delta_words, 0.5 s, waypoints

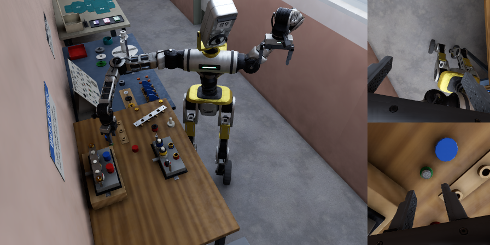R -433 1170 1092, 0 100 0, 21 0 98, 40. L 389 716 1123, 0 100 0, -99 0 14, 110. Base. Camera 2097, -2 70 72, 100 3 0

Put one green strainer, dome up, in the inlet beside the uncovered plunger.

R left 17 down 15 away 3 cw 3 L right 0 B500500500
